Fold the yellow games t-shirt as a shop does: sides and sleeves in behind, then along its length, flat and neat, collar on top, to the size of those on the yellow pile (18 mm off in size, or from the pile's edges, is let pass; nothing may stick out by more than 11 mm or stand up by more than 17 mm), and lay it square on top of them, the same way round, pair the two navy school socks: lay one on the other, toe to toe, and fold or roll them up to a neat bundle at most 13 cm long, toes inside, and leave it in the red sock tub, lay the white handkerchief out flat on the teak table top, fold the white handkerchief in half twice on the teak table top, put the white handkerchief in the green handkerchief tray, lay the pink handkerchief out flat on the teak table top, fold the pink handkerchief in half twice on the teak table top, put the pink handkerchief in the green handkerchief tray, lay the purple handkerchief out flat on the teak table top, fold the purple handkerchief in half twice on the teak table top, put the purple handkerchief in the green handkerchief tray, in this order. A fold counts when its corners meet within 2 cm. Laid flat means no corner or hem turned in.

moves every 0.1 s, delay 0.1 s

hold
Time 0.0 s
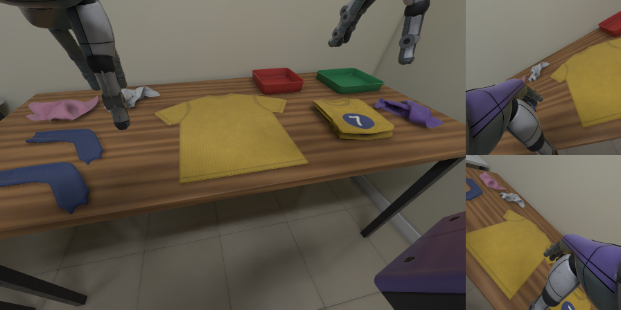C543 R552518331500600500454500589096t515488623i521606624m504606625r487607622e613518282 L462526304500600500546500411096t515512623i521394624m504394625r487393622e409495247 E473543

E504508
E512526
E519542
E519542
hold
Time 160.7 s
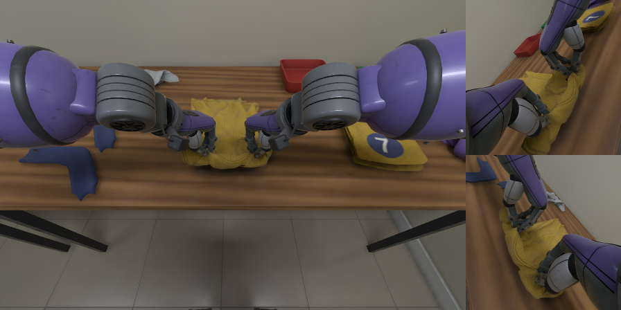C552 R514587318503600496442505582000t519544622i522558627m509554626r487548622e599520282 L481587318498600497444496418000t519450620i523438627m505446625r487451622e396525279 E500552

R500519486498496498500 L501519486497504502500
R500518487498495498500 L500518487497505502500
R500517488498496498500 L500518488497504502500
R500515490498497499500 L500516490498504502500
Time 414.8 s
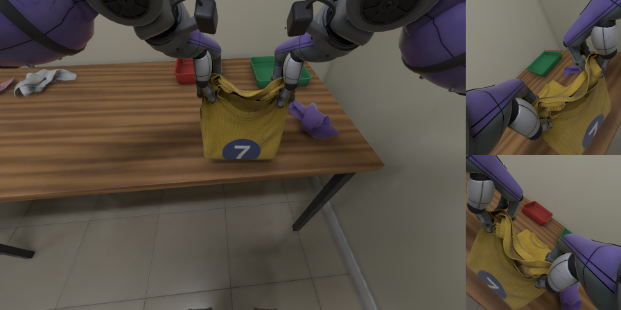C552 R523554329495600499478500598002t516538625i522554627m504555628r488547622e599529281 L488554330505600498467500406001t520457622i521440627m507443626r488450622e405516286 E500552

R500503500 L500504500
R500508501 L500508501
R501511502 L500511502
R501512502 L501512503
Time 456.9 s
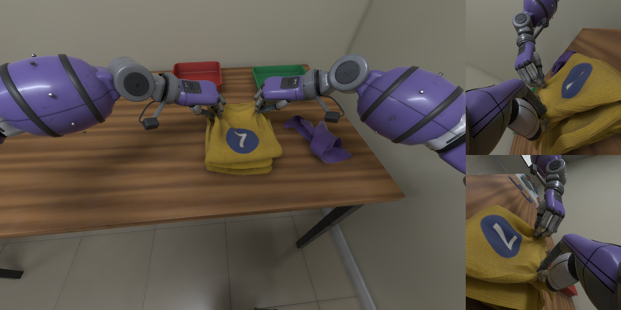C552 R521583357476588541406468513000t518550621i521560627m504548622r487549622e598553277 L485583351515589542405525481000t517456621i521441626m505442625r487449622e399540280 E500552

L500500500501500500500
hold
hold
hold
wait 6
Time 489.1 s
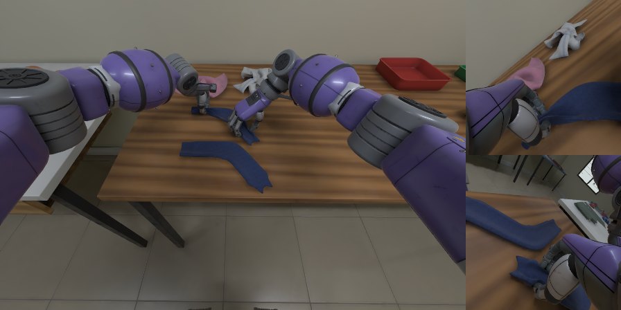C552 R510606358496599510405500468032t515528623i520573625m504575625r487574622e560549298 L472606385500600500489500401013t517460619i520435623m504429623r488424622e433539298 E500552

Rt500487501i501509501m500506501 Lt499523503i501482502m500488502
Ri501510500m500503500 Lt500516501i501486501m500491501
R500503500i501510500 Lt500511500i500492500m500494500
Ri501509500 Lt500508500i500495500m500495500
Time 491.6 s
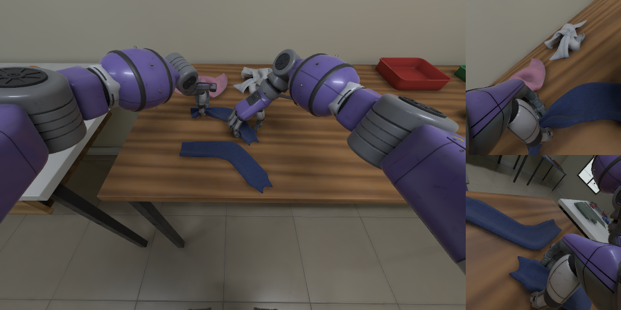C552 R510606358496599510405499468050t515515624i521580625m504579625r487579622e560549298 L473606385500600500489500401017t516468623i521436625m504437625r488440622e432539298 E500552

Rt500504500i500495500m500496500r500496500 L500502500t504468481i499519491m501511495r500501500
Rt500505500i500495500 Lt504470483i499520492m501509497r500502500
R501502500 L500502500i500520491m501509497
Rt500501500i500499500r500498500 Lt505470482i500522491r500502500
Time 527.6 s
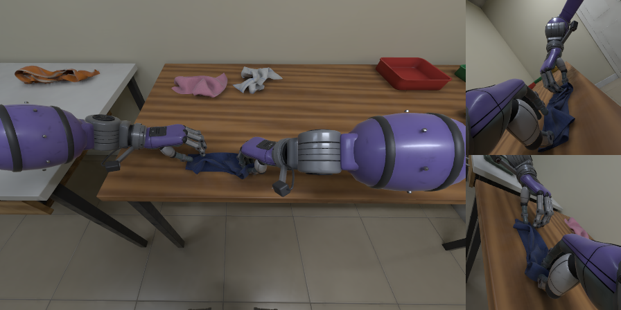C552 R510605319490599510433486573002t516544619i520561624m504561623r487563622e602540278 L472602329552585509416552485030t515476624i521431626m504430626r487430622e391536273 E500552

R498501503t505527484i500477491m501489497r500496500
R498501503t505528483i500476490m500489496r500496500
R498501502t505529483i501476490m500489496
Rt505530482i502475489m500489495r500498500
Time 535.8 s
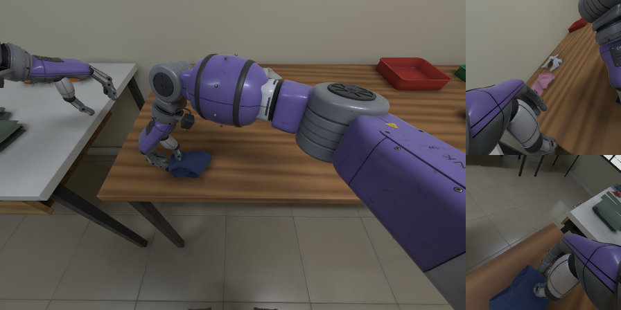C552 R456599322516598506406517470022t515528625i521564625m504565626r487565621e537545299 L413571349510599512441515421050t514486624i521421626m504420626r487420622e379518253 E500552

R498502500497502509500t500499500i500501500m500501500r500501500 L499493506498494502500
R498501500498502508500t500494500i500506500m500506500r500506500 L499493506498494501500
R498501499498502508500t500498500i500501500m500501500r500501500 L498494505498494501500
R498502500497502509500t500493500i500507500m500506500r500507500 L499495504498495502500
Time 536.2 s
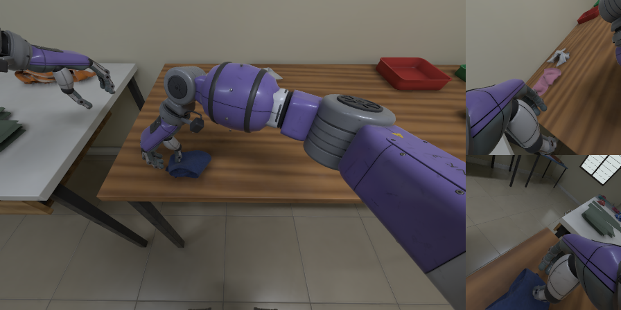C552 R455599322504600501404504472031t515524625i521570626m504570626r487570621e541549298 L412567351506599510448512415050t514486624i521421626m504420626r487420622e381515255 E500552

R498502500497502508500t500494500i500506500m500505500r500506500 L500496504499495502500e501500502
hold
L499500500
hold
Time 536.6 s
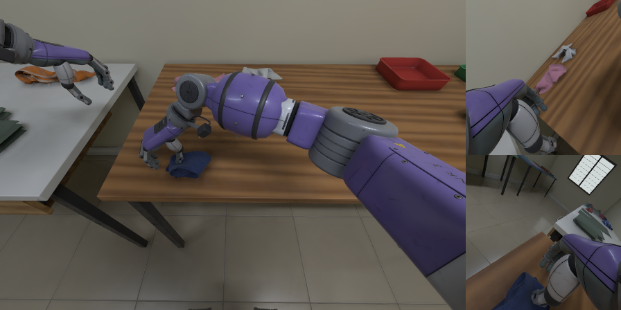C552 R454600322494600498403493475045t515517625i521577625m504576626r487577622e544553297 L412566353503600508454509412050t514486624i521421626m504420626r487420622e381515256 E500552

hold
R501497500m500501500
R501493500t501499500i500501500r500501500
R501491500500500501500
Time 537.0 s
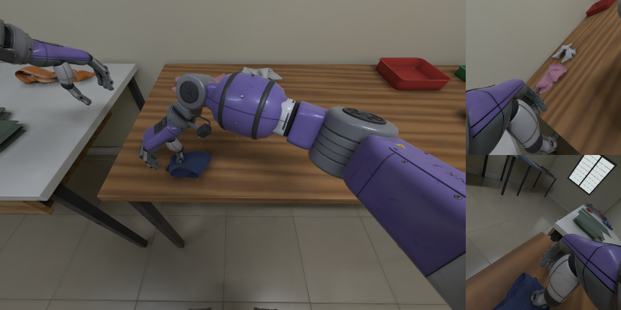C552 R454600322494600498403494475046t514516625i521577625m504577626r487578622e544553297 L412566353503600508454509412050t514486624i521421626m504420626r487420622e381515256 E500552

R502490500t500498500i500502500m500502500r500502500
R504491500i500501500
R506492501t500498500i500502500m500502500r500502500
R512496502500499499500t500498500m500502500e509494502
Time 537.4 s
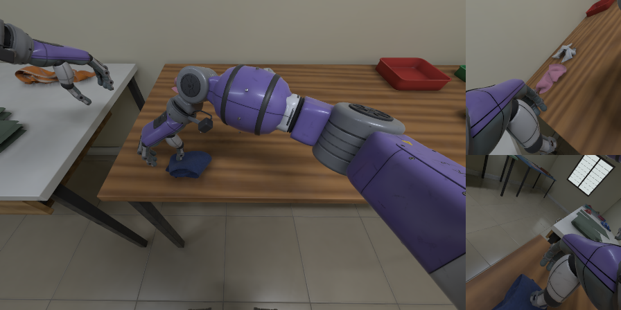C552 R455596322493600498404493475049t515515625i521579625m504579626r487580621e546551298 L412566353503600508454509412050t514486624i521421626m504420626r487420622e381515256 E500552

R519498504501498498500t500498500i500502500r500502500
R528500507501497498500t500497500i500502500m500502500r500502500
R535501509501496497500i500502500
R538501509500496497500t500497500i500503500m500503500r500503500
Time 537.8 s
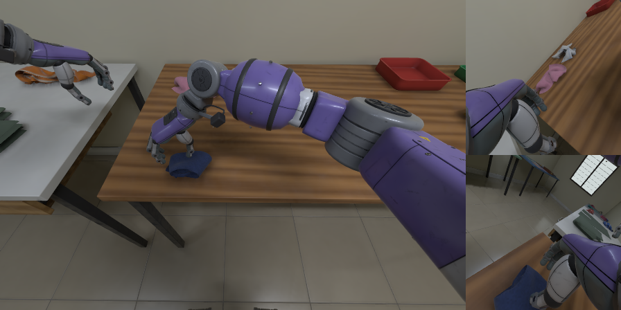C552 R463595323495600499404495472053t515513625i521581625m504581626r487582621e552550298 L412566353504600508454509412050t514486624i521421626m504420626r487420622e381515256 E500552

R535501509500497498500
R525502506501497498500t500497500i500503500m500503500r500503500
R514502503501497498500
R505506501
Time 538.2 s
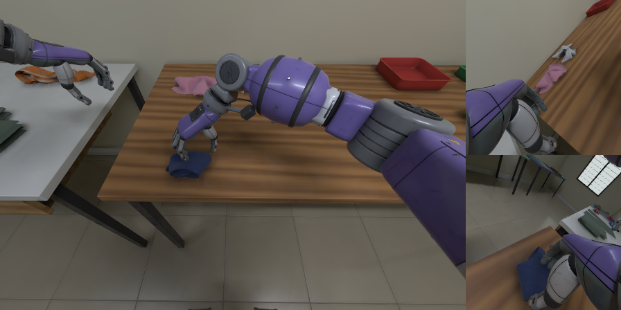C552 R477595327498600500405498467059t515510625i521584625m504584626r487585621e560550297 L412566353503600508454509412050t514486624i521421626m504420626r487420622e381515256 E500552

R501511501e499501500
R500514500
R500514500
R500514500
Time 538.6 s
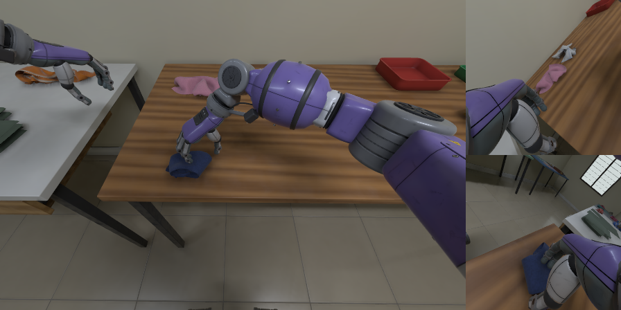C552 R478599327499600500406499466062t515508625i521585625m504585626r487586621e560551297 L412566353503600508454509412050t514486624i521421626m504420626r487420622e381515256 E500552

R499512500t500502500i500497500m500497500r500497500
R498507499t500505500m500498500r500494500
R497503499t501516499i500491500m500495499
R497502499t500503500i500496500m500496500
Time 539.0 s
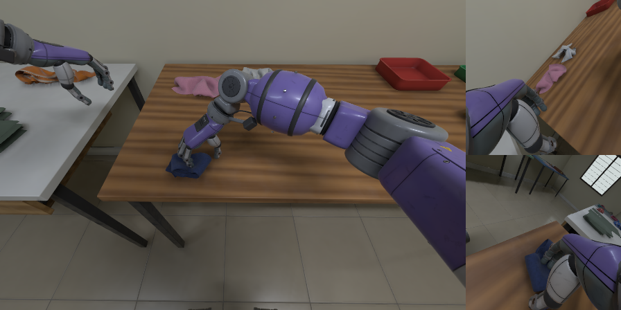C552 R478603327499600500406499466058t515510625i521583625m504583625r487583621e560553296 L412566353503600508454509412050t514486624i521421626m504420626r487420622e381515256 E500552

R497502499t500506499i500495500m500496500r500495500
R498502499t501521495i499485498m500491499r500493500
R497502499t503538488i499477495m500487497
R497502499t504540484i499474493m501485497r500494500
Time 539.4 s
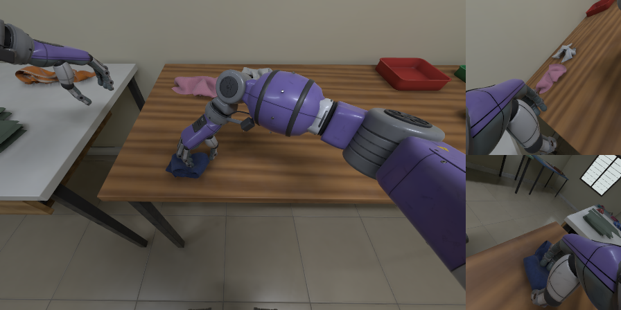C552 R476603327499600500406499466038t515523623i521575625m504577625r487576622e559553296 L412566353503600508454509412050t514486624i521421626m504420626r487420622e381515256 E500552

R497502499t503523490i500482495m501488498r500492500
R498501500t501508497i500488497r500491500
R498501499t501502500i500491498m500495500r500492500
R497501499t500499502i500493499m500497501r500494500
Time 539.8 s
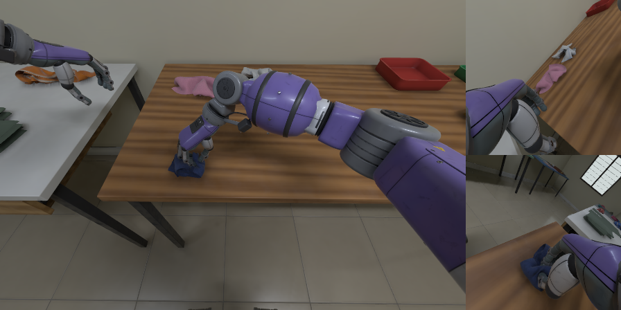C552 R475604326499600500406499466002t517546618i521562623m505564623r487567622e558553296 L412566353503600508454509412050t514486624i521421626m504420626r487420622e381515256 E500552

R496501499t500497502i500495499r500496500
R497501499t499495502i500498500m500500501r500499500
Rt499491503i500503501m499504501r500503500
Rt499488504i500507502m499506502r500506500
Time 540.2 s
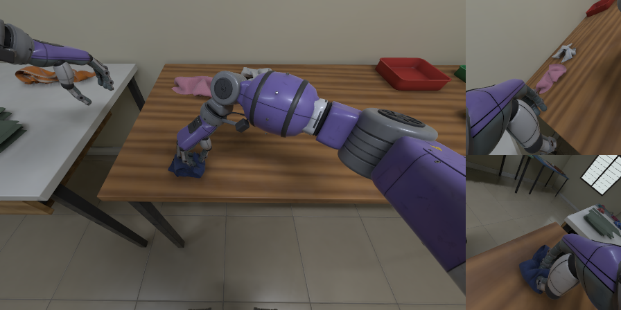C552 R474604326499600500406499466005t516540621i521559623m505561623r487561622e557553297 L412566353503600508454509412050t514486624i521421626m504420626r487420622e381515256 E500552

Rt499489503
Ri500507502m500505502
Ri500506501
Ri500506501m500504501
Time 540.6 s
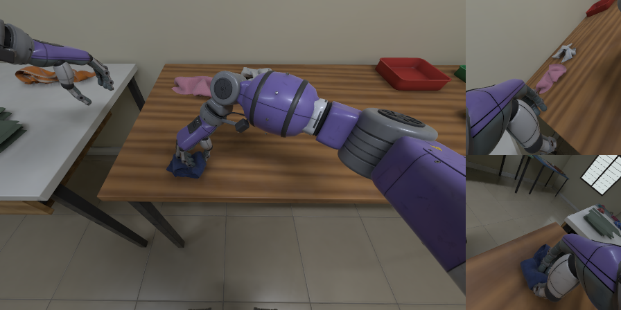C552 R474603326499600500406499466021t515528625i521564625m504565625r487567622e557553297 L412566353503600508454509412050t514486624i521421626m504420626r487420622e381515256 E500552

hold
Rm500503501
Rt500499500i501505501m500503501r500501500
R500498500m500503501
R500494500t500499500i501505501m500504501r500502500
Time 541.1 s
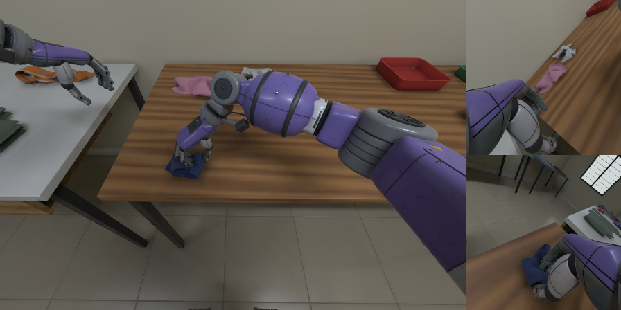C552 R474603326499600500406499466026t515526625i521568625m504568625r487567622e557553297 L412566353503600508454509412050t514486624i521421626m504420626r487420622e381515256 E500552

R500492499t500498500i500505500m500504501
R501490499
R501489500t500497500m500501500r500503500
R501489500i500499500m500499499
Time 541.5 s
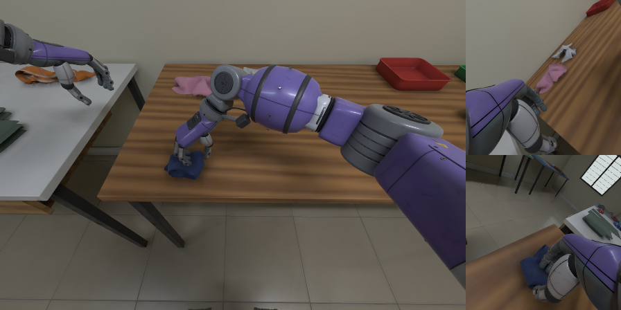C552 R474600326499600500406499466033t514525625i521573626m504572626r487569622e558552297 L412566353503600508454509412050t514486624i521421626m504420626r487420622e381515256 E500552

R501490500t501497500i500499500m500501499r500503500
R501490501m500500499
R501492501t500496500i500502500m500503500r500503500
R501494500500501500500t500499500i500501500m500501500r500501500
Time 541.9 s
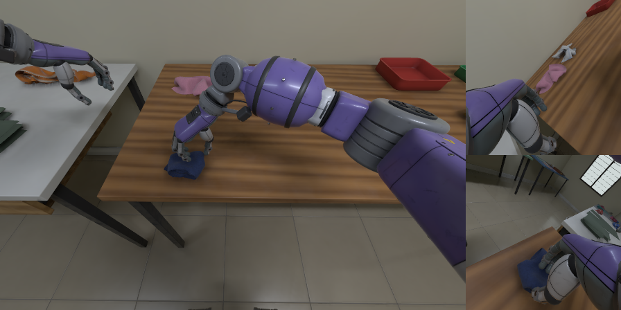C552 R475595326499600500406499466035t515522625i521572626m504572625r487572622e558550297 L412566353503600508454509412050t514486624i521421626m504420626r487420622e381515256 E500552

R500495499500506500500t500496500i500504500m500505500r500504500e507494501
R500496500500512500500t500499500i500501500m500501500r500501500
R500497500500516500500t500495500i500505500m500505500r500505500
R499497500500518500500t500499500i500501500m500501500r500501500
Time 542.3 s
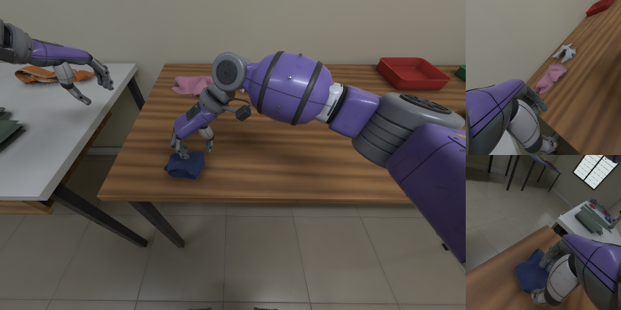C552 R475593326500600500403500478041t515519625i521575626m504575625r487575622e561548298 L412566353503600508454509412050t514486624i521421626m504420626r487420622e381515256 E500552

R499497499500518500500t500494500i500506500m500506500r500506500
R499497500500518500500t500499500i500500499m500501500r500501500
R499497500500518500500t500494500i500505500m500505500r500506500
R499497500500518500500t500499500i500501500m500501500r501501500
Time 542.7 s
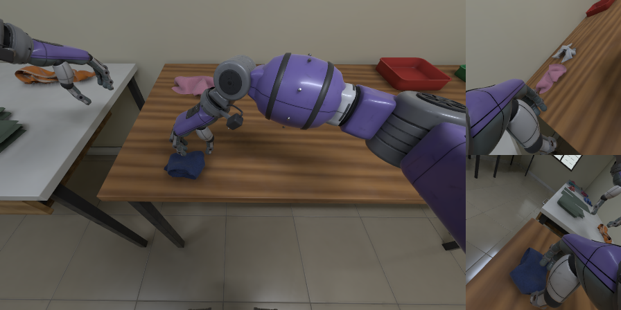C552 R474592326500600501400500504049t515515625i521579625m504579625r487580622e566547297 L412566353504600508454509412050t514486624i521421626m504420626r487420622e381515256 E500552

R498498499500518500500t500493500i500507500m500506500r501506500e506494500
R498498499500518501500t500499500i500501500m500501500r500501500
R498498500500518501500t500494500i500506500m500506500r500506500
R498498500500519500500t500498500i500501500m500501500r500501500
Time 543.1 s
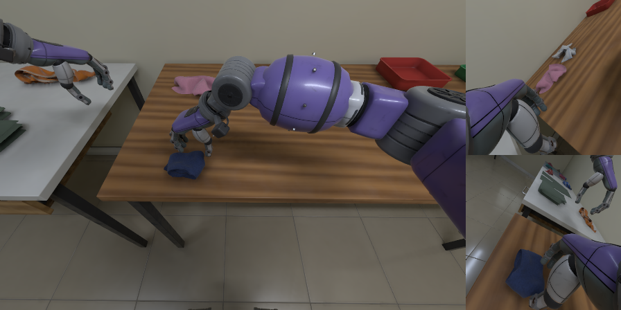C552 R474591325500600501405499530058t515510625i521584625m504584625r488584622e568545297 L412566353503600508454509412050t514486624i521421626m504420626r487420622e381515256 E500552

R497498499500519500500t500493500i500507500m500507500r500507500
R497498499500518500500t500498500i500502500m500502500r500502500
R497498499499518500500t500493500i500507500m500507500r500507500
R497498499500518500500t500497500i500502500m500502500r500502500e492498502
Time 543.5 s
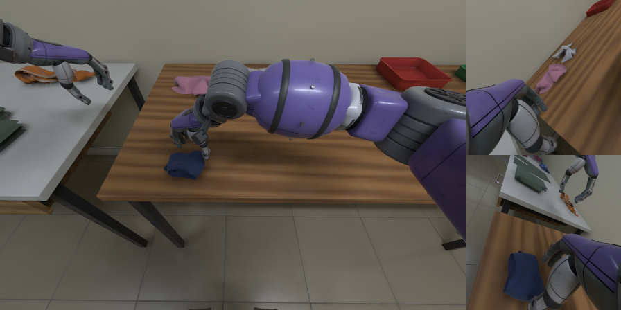C552 R473590325500600501416499555068t515505625i521589626m504589625r488589622e567545297 L412566353503600508454509412050t514486624i521421626m504420626r487420622e381515256 E500552

R496499499500517500500t500493500i500506500m500506500r500506500
R496499499500517500500t500497500i500502500m500503500r500503500
R497500499500516500500t500495500i500506500m500506500r500506500
R497499499500515499500i500503500m500503500r500503500
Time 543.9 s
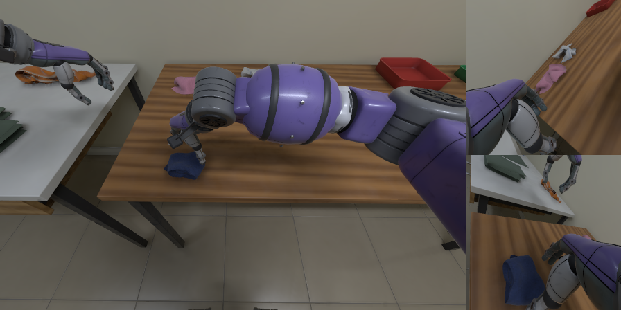C552 R471590325500600500433500574080t514499625i521594626m504594625r488595622e564545298 L412566353503600508454509412050t514486624i521421626m504420626r487420622e381515256 E500552

R497500499500515499500t501495500i500505500m500505500r500505500
R496500499500515500500m500503500
R496500499500513500500t500497500i500503500m500504500r500504500
R496499499500513500500t500498500i499502500m500503500
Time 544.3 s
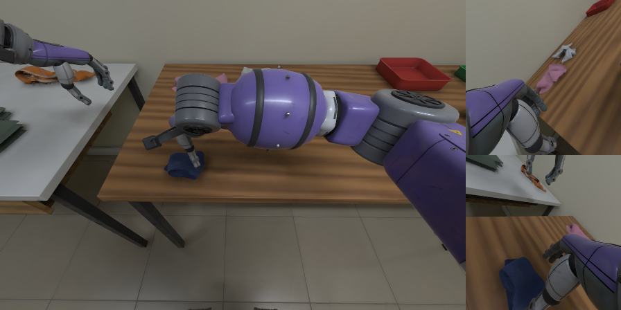C552 R470590324500600500451500587091t515493625i522600626m504599625r488600622e559546298 L412566353503600508454509412050t514486624i521421626m504420626r487420622e381515256 E500552

R496500499500512500500t500498500i499502500m500503500r500503499e487498502
R496500499500511500500t500498499i500502499m500503500
R497500499500511499500t500497499i500502499r500502500
R497500499500510499500
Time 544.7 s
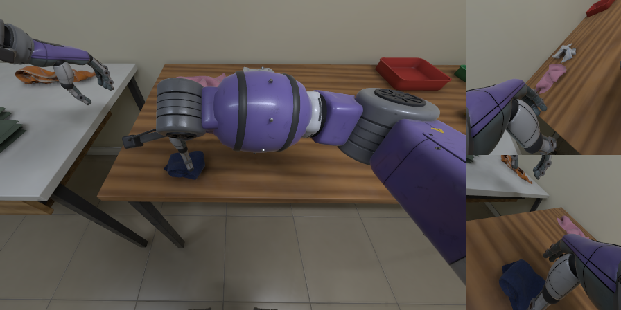C552 R468589324500600500467500594096t515490624i521602625m504603625r487604621e553546299 L412566353503600508454509412050t514486624i521421626m504420626r487420622e381515256 E500552

R498500499500506500500i500501500r500501500
R499500500
hold
hold
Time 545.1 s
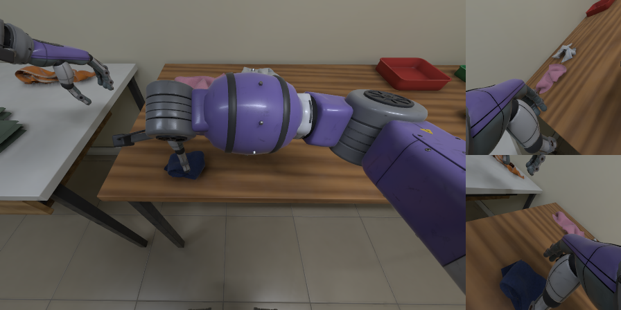C552 R468589324500600500475500597096t515489623i521604625m504604625r487605621e550547299 L412566353503600508454509412050t514486624i521421626m504420626r487420622e381515256 E500552

R497505500500502500500t500501501i500499501m500499500r500499500
R495510500500505500500t500503501i500497501m500498500r500497500
R493515499500507500500t500508502i500498501m500499500
R492518499501508500500t500503501i500497500m500498500r500498500
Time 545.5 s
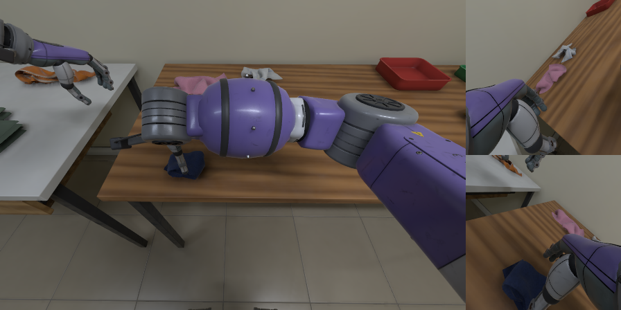C552 R466592324500600500479500598096t515491624i521602625m504603625r487603621e548548299 L412566353503600508454509412050t514486624i521421626m504420626r487420622e381515256 E500552

R494519499501507500500t500505501i500497501r500498500
R498519500500505500500t500515503i500492502m500495501r500497500
R499518500t500500499i500502499m500497500r500498500e497507498
R500517500500501500500r500498500e499505498
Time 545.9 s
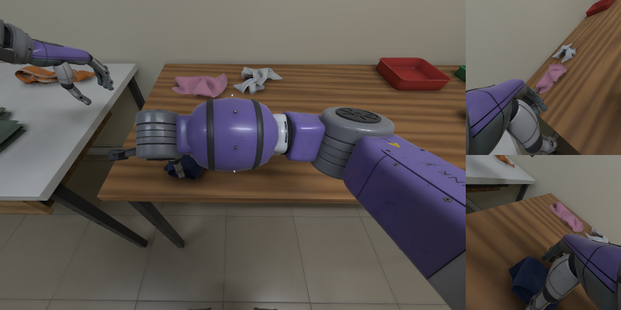C552 R464600324500600500488500599080t515502627i521595627m504599626r488600621e543553297 L412566353503600508454509412050t514486624i521421626m504420626r487420622e381515256 E500552

R500514500t500493498i500505498
R500510500
hold
hold
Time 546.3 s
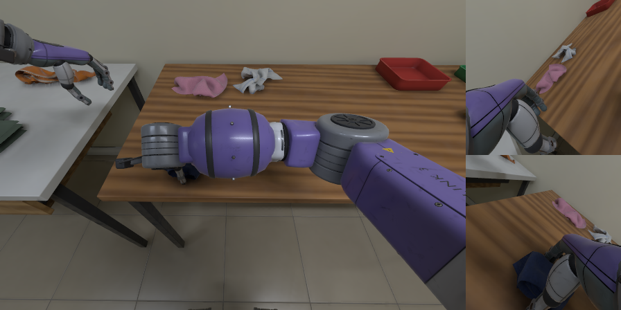C552 R464606324500600500488500599086t515495625i521595627m504599625r488599621e543555296 L412566353503600508454509412050t514486624i521421626m504420626r487420622e381515256 E500552

R500500500t500506501i500505499m500498500r500497500
Rt501518502i500498500m500495500
Rt500500499i500506499m500498500
Rt500497499i500503499m500499500
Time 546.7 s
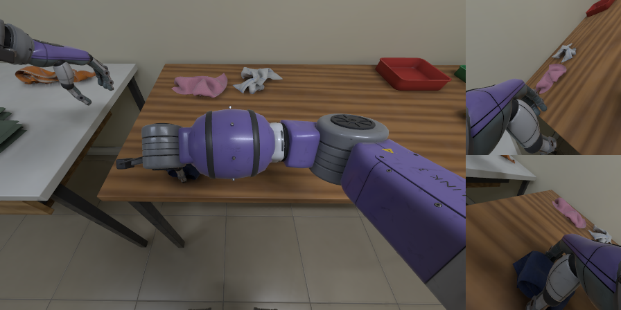C552 R464606324500600500488500599074t515505626i520594627m504595625r488596621e543555296 L412566353503600508454509412050t514486624i521421626m504420626r487420622e381515256 E500552

hold
hold
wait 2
Rt500505501i500505499m500498500r500499500
Rt501521501i500496501m500493500
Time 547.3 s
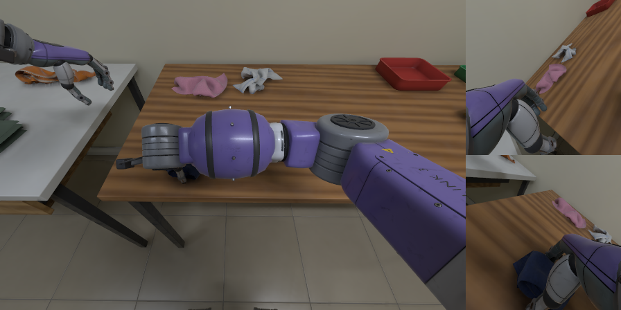C552 R464606324500600500488500599081t515499625i520596627m504595625r488596621e543555296 L412566353503600508454509412050t514486624i521421626m504420626r487420622e381515256 E500552

Rt500498500i501503499m501500500r500500501
Rt500493499m500502500r500501500
hold
Ri500504498
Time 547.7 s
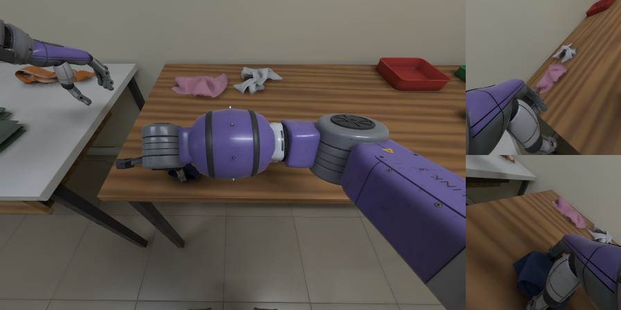C552 R464606324500600500488500599079t515501625i521595627m504594625r488596622e543555296 L412566353503600508454509412050t514486624i521421626m504420626r487420622e381515256 E500552

Ri500504498m500501500
Ri500504498
Rt500508501i500504499m500497500r500498500
Rt501522501i500496501m500493500
Rt501536497i499487501m500489499
Rt501530496i499486502m500490499r500498500
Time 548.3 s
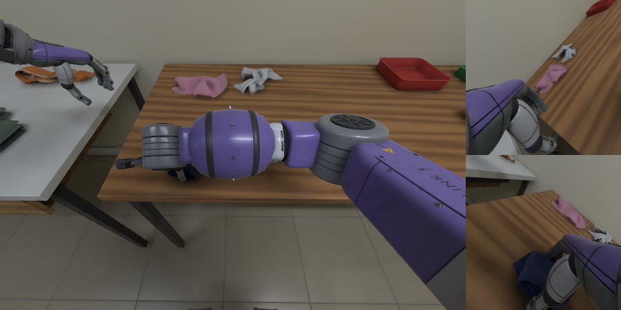C552 R464606324500600500488500599071t515507626i521595627m504592625r488595621e543555296 L412566353503600508454509412050t514486624i521421626m504420626r487420622e381515256 E500552

Rt501520494i500488498m500487498r500494500
Rt501504498i500493498m500492500r500495500
Rt499486502i501501498m500502501r500498500
Rt498470504i501511499m500512502r500502500
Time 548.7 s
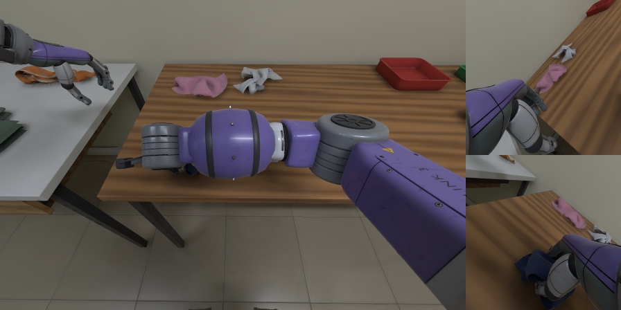C552 R464605324500600500488500599027t517536621i520579627m504578624r488590621e543555296 L412566353503600508454509412050t514486624i521421626m504420626r487420622e381515256 E500552

Rt499469503i501513499m500514501r500503500
Rt500479500i500510498
Rt500487499i500504499
Rt500492499
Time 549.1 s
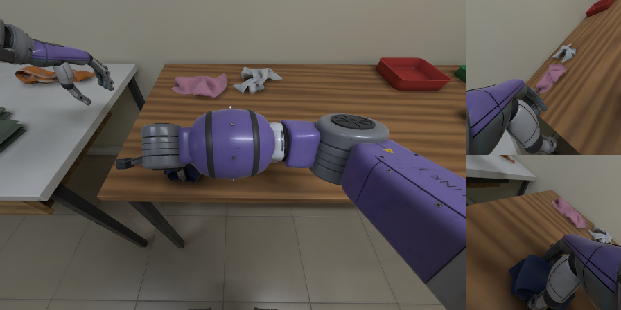C552 R464606324500600500488500599071t515505625i521592626m504591626r488592621e543555296 L412566353503600508454509412050t514486624i521421626m504420626r487420622e381515256 E500552

Rt500496499i500499500
Rt500502500r500496500
Rt500515501i500493501m500497500r500495500
Rt501531499i500484500m500491499r500495500
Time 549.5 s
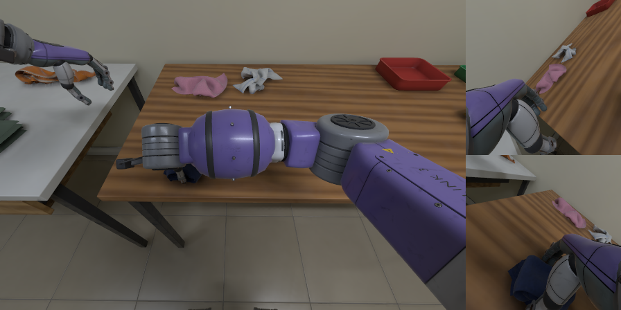C552 R464606324500600500488500599078t515499624i521592625m504592626r488592621e543555296 L412566353503600508454509412050t514486624i521421626m504420626r487420622e381515256 E500552

Rt502541494i499477499m500487499r500497500
Rt502528494i499483498m500488498r500494500
Rt499480501i500509500m500503500r500500501
Ri501516501r500501500
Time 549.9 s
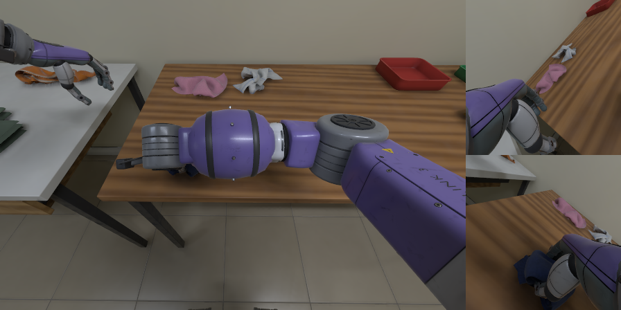C552 R464606324500600500488500599023t517538621i520571625m504580624r488585621e543555296 L412566353503600508454509412050t514486624i521421626m504420626r487420622e381515256 E500552

Rt499472503m500507501
Rt500487500
Rt500493499
hold
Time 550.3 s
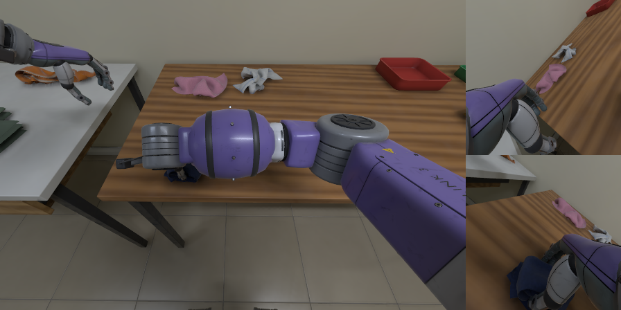C552 R464606324500600500488500599064t515507624i521586626m504586625r488586621e543555296 L412566353503600508454509412050t514486624i521421626m504420626r487420622e381515256 E500552

hold
Rt500505500i500497499m500497500r500497500
Rt500506501
Rt500507501i500499500m500498500r500495500
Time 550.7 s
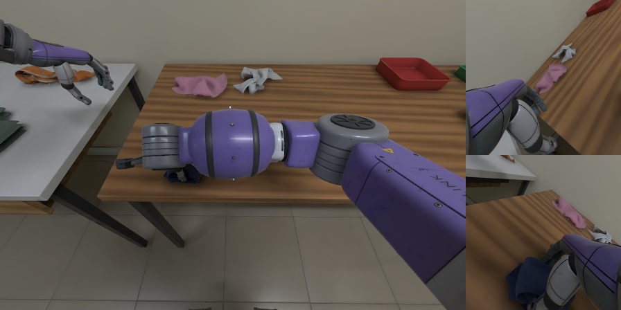C552 R464606324500600500488500599066t515505624i521586626m504586625r488586621e543555296 L412566353503600508454509412050t514486624i521421626m504420626r487420622e381515256 E500552

Rt501518499i500492500m500494499r500495500
Rt500504500i500496500m500496500r500498500
Rt500511499i500492500m500496500r500495500
Rt499498500i500498500r500498500
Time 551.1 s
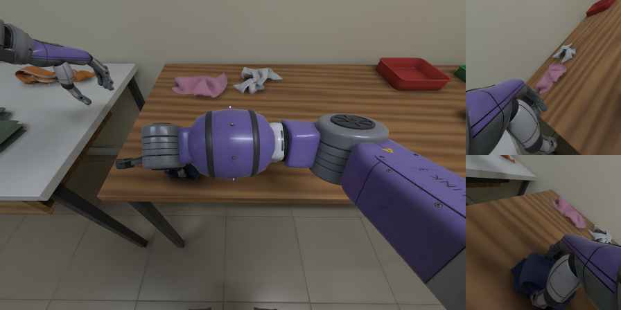C552 R464606324500600500488500599046t516518624i521579625m504580625r488580621e543555296 L412566353503600508454509412050t514486624i521421626m504420626r487420622e381515256 E500552

Rt500504500i500497500r500495500
Rt501512498i500493499m500495499r500495500
Rt501515498i500491499
Rt502523494i499487497m500492498r500496500
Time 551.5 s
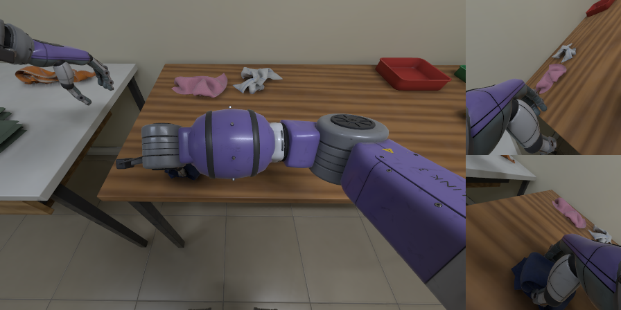C552 R464606324500600500488500599039t515522624i521574625m504578625r488576621e543555296 L412566353503600508454509412050t514486624i521421626m504420626r487420622e381515256 E500552

Rt501516496i499490498m500493499r500495500
Ri500492499m500493500r500494500
Rt500500501i500497501m500496501r500494500
Rt499496502i500499501r500495500
